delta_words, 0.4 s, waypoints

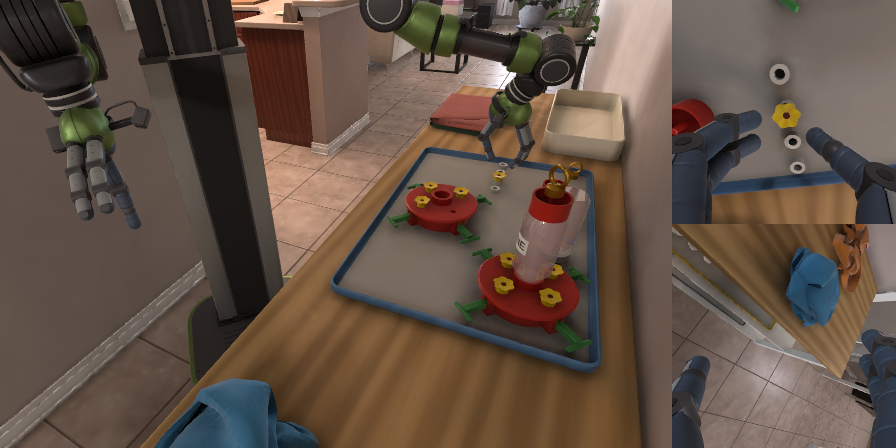R -306 281 447, 32 76 -57, 22 -64 -74, 126, tips 0 -75 146, 12 74 147, -12 74 147. L 374 435 868, 5 100 -1, -74 4 67, 38, tips 0 28 146, 12 -27 147, -12 -27 147. Base. Camera 510, -3 57 82, 100 5 0

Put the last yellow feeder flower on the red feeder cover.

R left 1 tipaway 0i500500500m500500500 L left 1 down 31 away 1 tipaway 1 cw 1 tipleft 3 open 1t500501500i500501500m500500500 B500500500
